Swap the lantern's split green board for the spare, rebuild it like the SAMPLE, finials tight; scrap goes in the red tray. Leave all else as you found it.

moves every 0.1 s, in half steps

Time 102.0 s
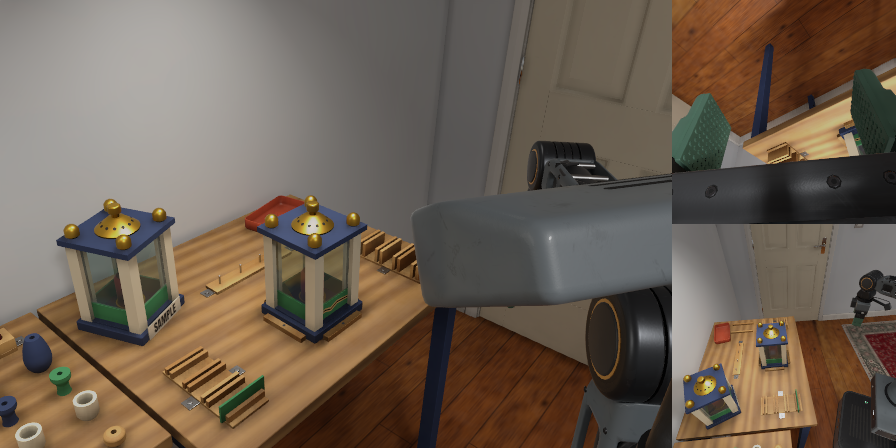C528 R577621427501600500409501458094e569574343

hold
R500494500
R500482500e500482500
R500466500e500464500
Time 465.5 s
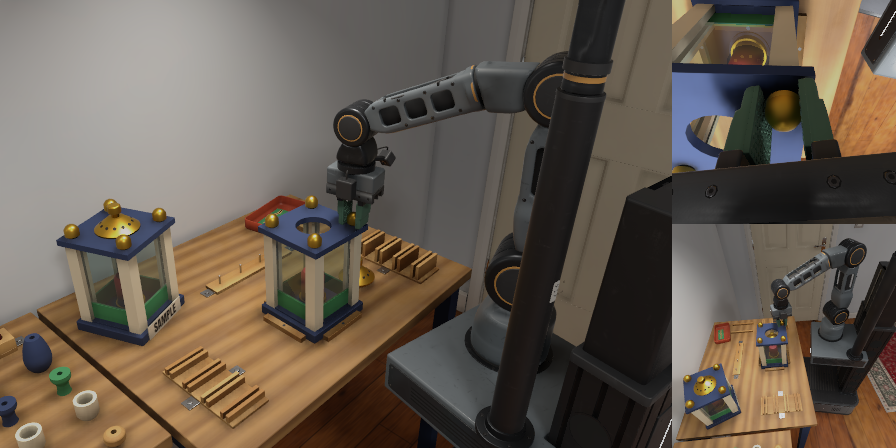C528 R511630496500600500583500444024e584554460

R500500500498622499500
R500500500498622499500
R500500500498622499500
R500500500498620499500
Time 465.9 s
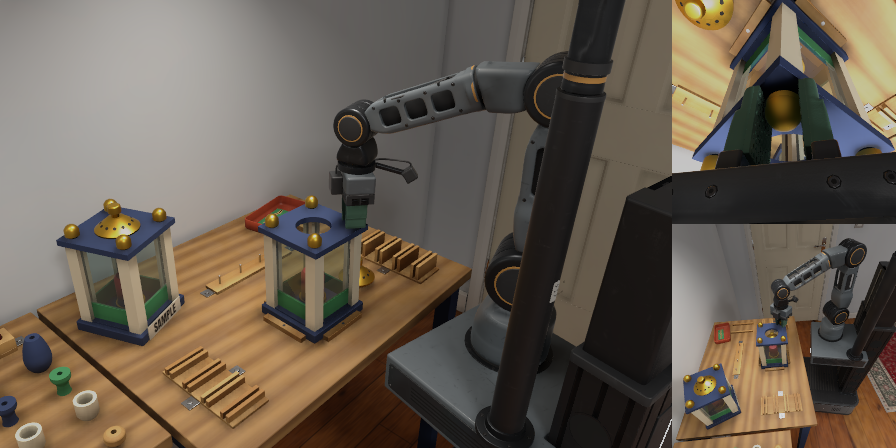C528 R511630496500600501508501400024e584554460

R500500500498620499500
R500500500498622499500
R500500500497622501500
R500500500497622501500
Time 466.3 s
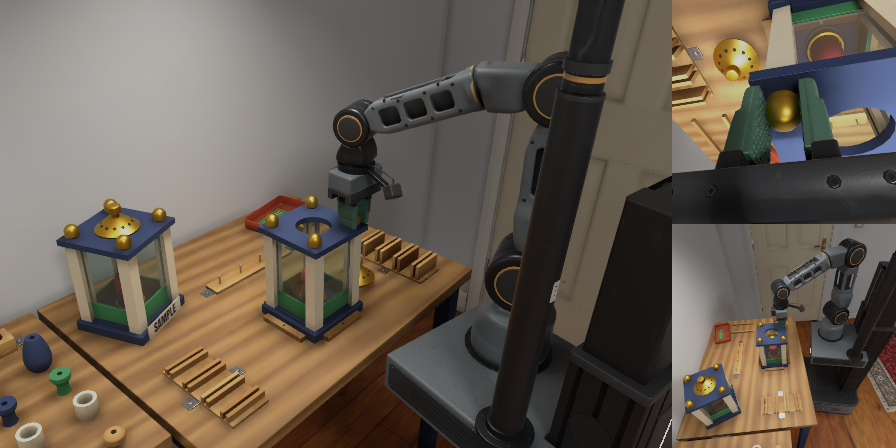C528 R511630496500600501427501431024e584554460

R500500500497622501500
R500500500497622501500
R500500500497622501500
R500500500500620500500
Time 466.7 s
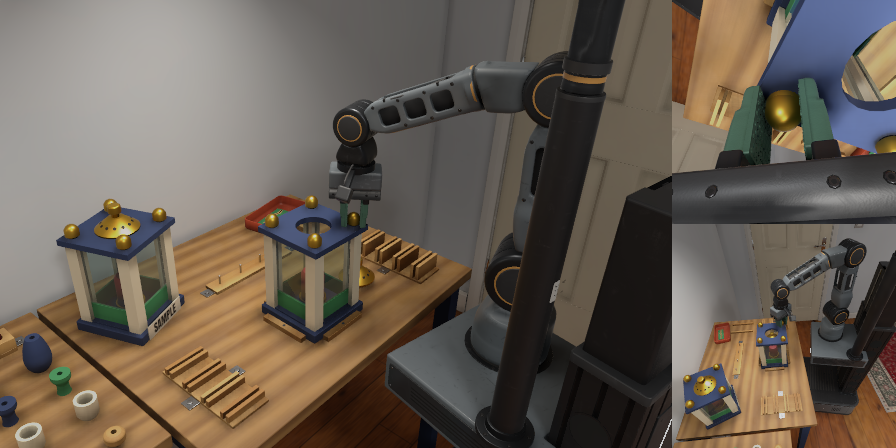C528 R511630496500600500401500514024e584554460

R500500500500620500500
R500500500500622500500
R500500500498622499500
R500500500498622499500
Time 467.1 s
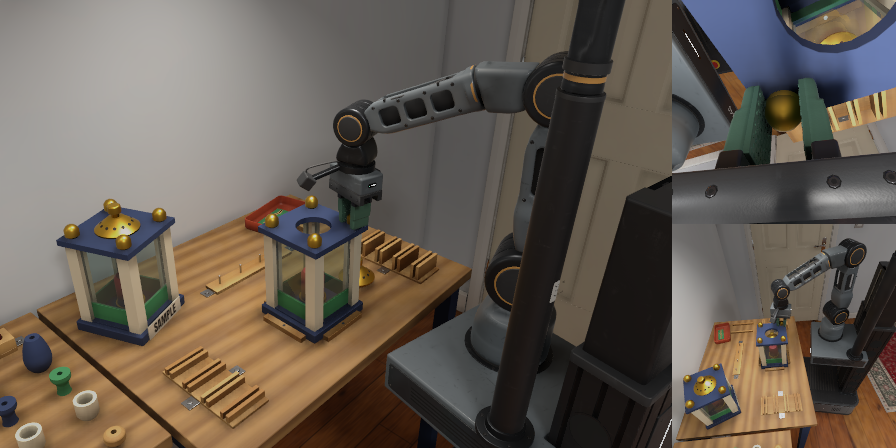C528 R511631496500600500449500586024e584554460

R500500500498620499500
R500500500498620499500
R500500500498594499500
R500500500498548499500
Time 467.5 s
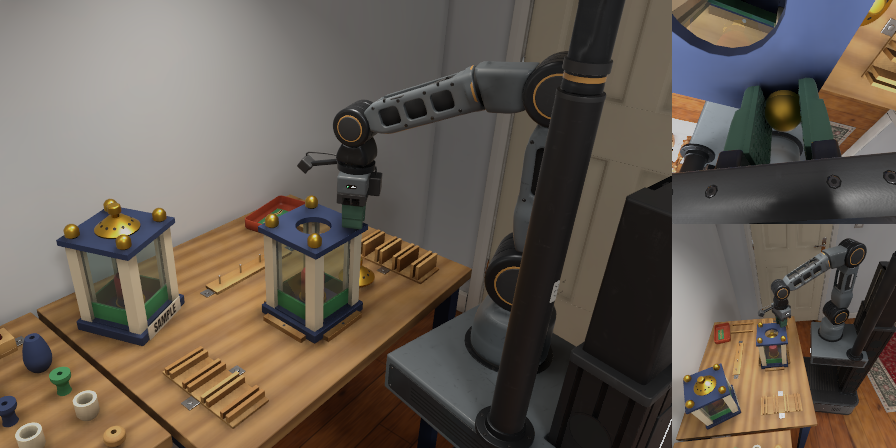C528 R511631496500600501521499598024e584554460

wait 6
R500502500
hold
hold
R500502500500500500510
R500502500500500500509
hold
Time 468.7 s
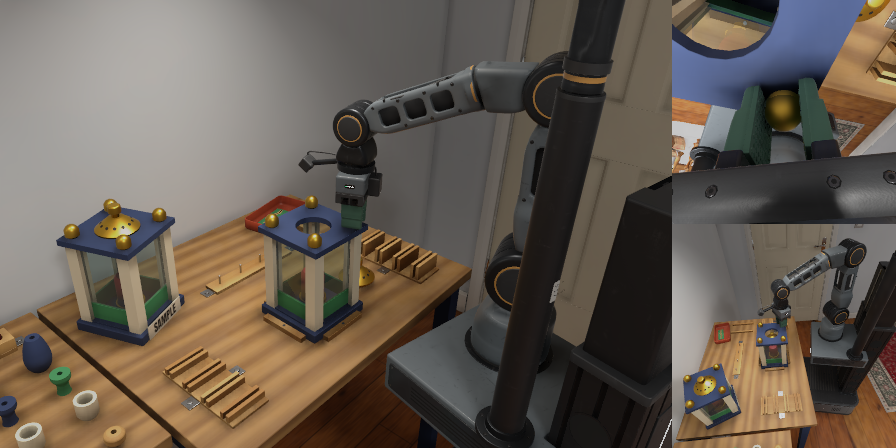C528 R511631496500600500523500597024e584554460

hold
hold
hold
R500498500499474502500
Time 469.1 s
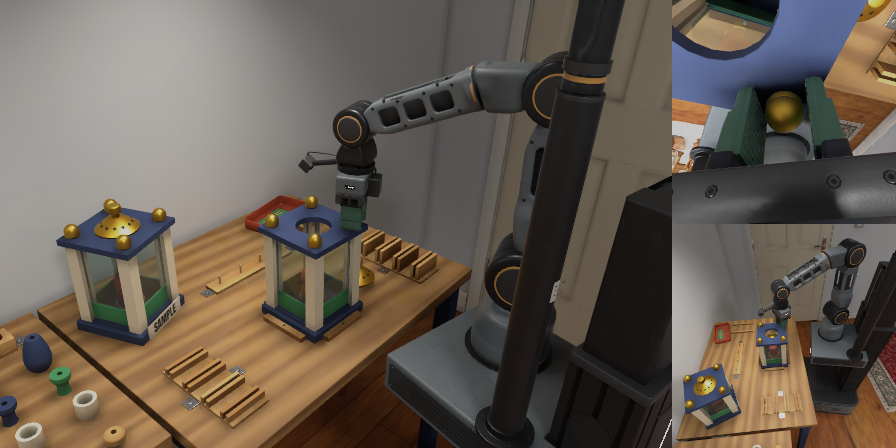C528 R511631496500600500521500598033e583554460

R500498500499426502500
R500500500500392500500
R500500500502380501500
R500500500502378501500
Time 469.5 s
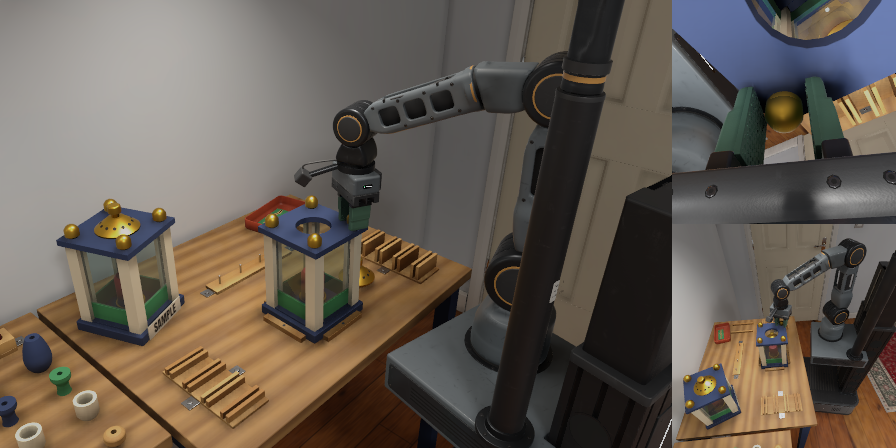C528 R511631496500600500446500584033e584554460

R502500501500378500500
R500500500500380500500
R499500502502380501500
R500500500502378501500
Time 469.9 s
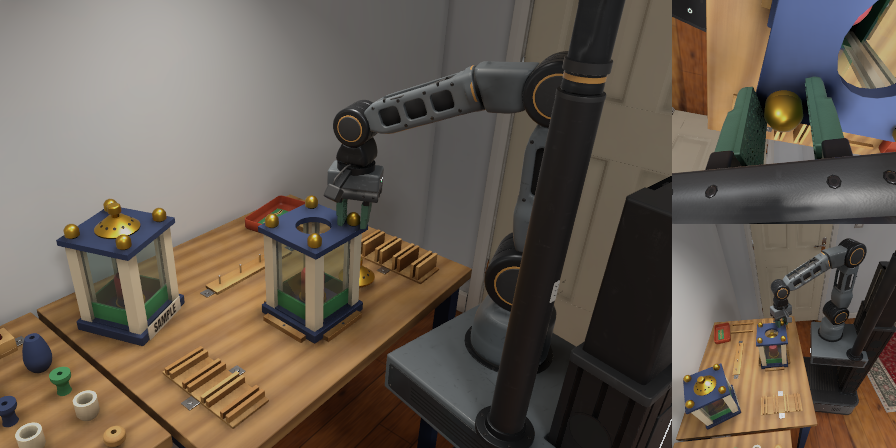C528 R511631496500600500401500511033e584554460

R500500500500378500500
R500500500500380500500
R500500500500380500500
R500500500500378500500
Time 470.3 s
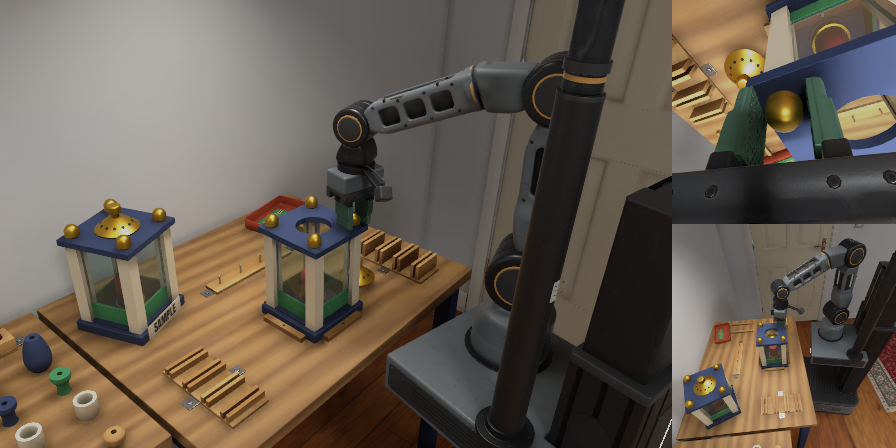C528 R511631496500600500429500430033e584554460

R500500500502378501500
R500500500502380501500
R500500500500380500500
R500500500500378500500
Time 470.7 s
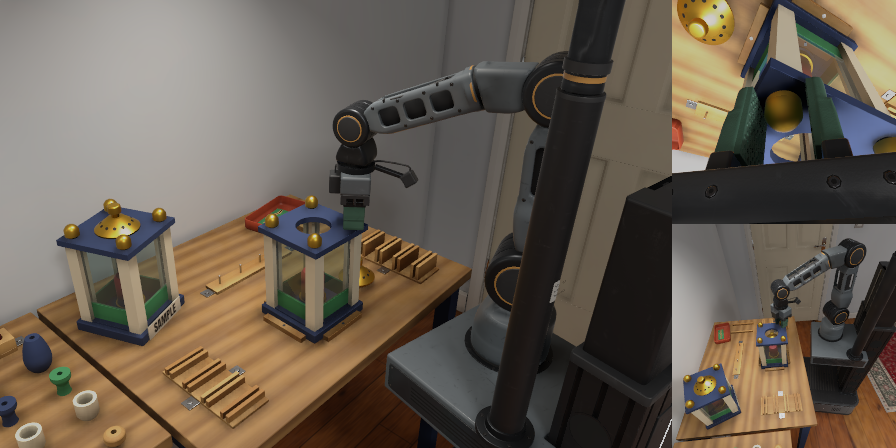C528 R511631496500600500511500401033e583554460

R500500500500378500500
R502500501502380501500
R500500500502380501500
R500500500500378500500
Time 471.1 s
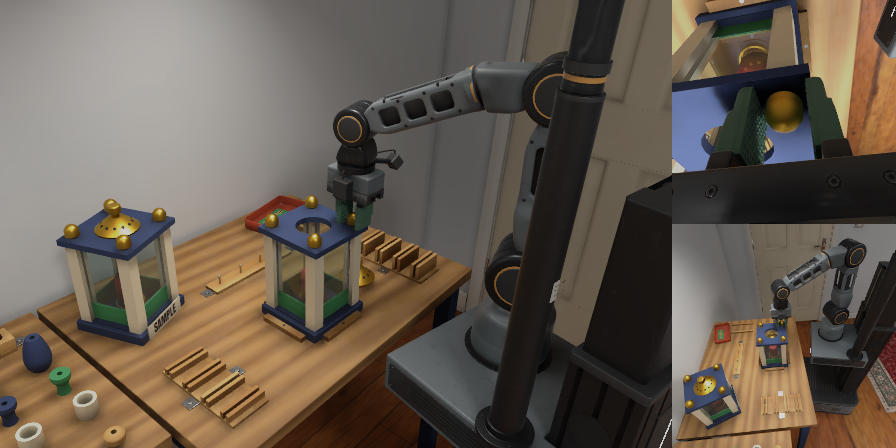C528 R511631496500600500584500446033e584554460

R500500500500378500500
R500500500500380500500
R500500500501380503500
R500500500501378503500
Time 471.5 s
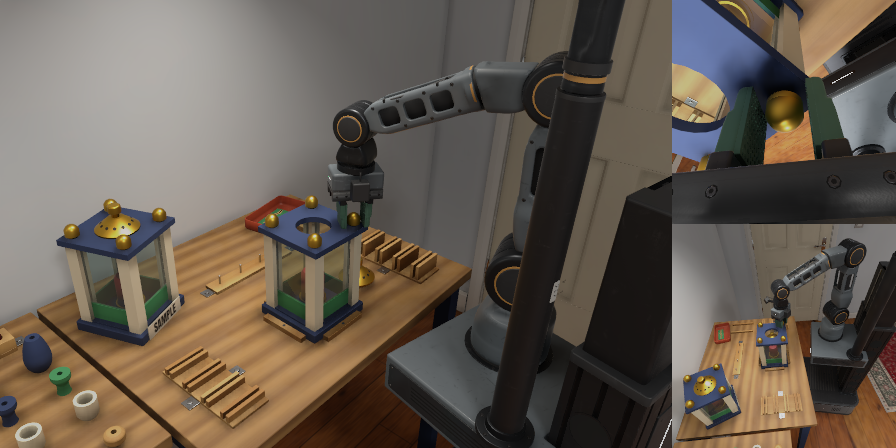C528 R511631496500600500595500532033e584554460

R502500501500380500500
R500500500500406500467
R499500502500452500500
hold
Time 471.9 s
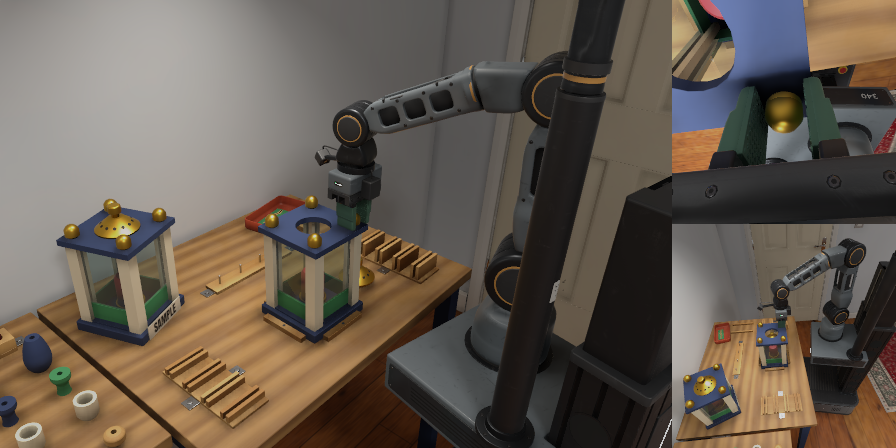C528 R511631496500600500564500577026e583554460

hold
hold
hold
R500500500500528500500
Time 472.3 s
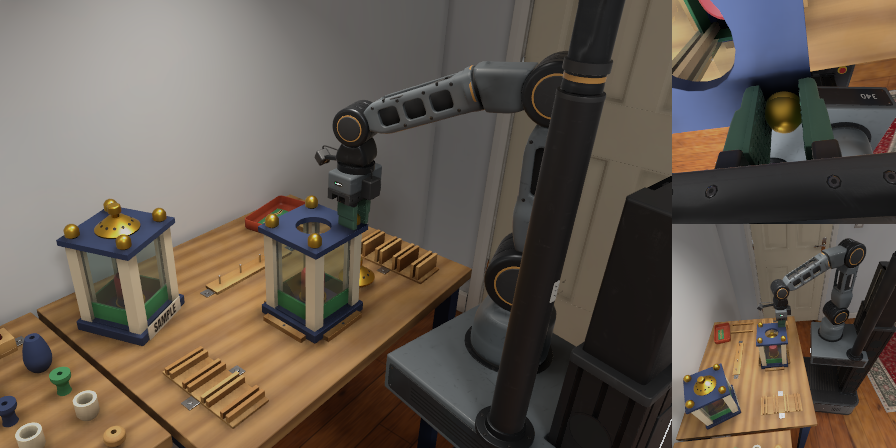C528 R511631496500600500566500575025e583554460

R500500500500574500500
R500500500500608500500
R500500500500620500500
R500500500498622499500
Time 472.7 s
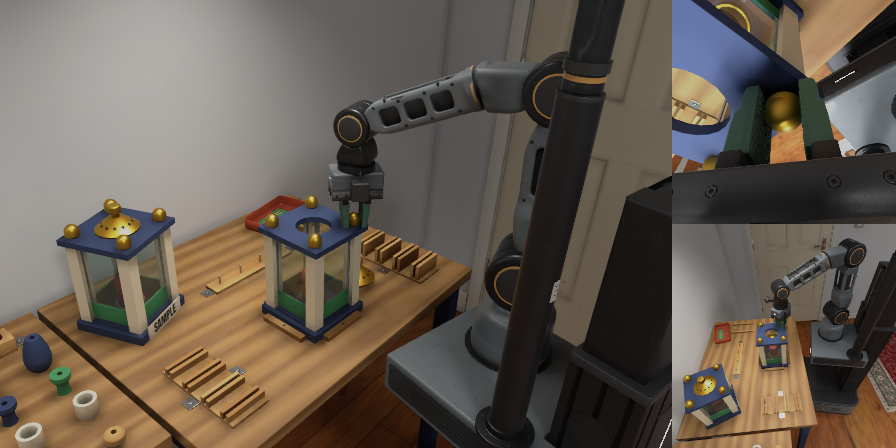C528 R511631496500600500600500507025e584554460

R500500500498622499500
R500500500498622499500
R500500500499622497500
R498500499499620497500
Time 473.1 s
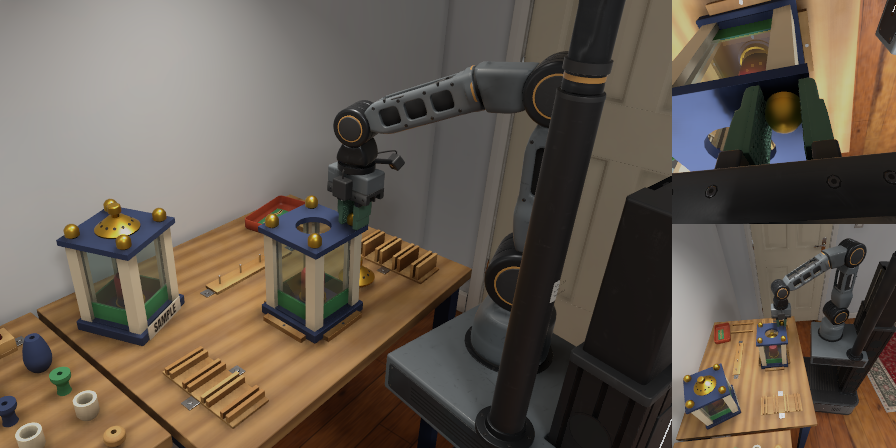C528 R512631496500600500568500426025e584554460

R498500499498620499500
R498500499500620500500
R500500500500622500500
R500500500498622499500
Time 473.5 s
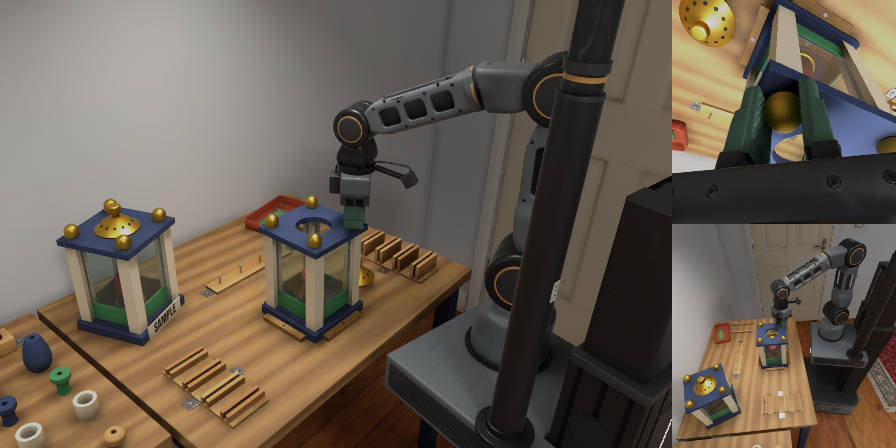C528 R512631496500600501485501401025e584554460

R500500500498622499500
R500500500498622499500
R499500502500622500500
R499500502500622500500
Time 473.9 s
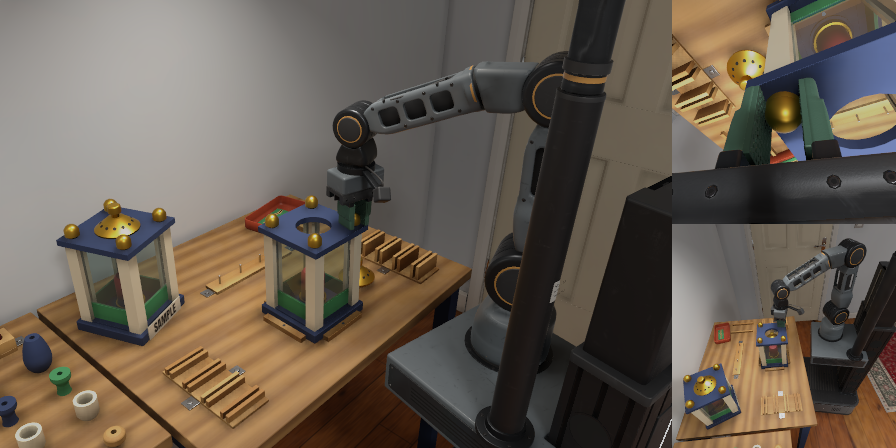C528 R511631496500600500414500450025e583554460

R499500502500620500500
R500500500500620500500
R500500500500622500500
R500500500500622500500
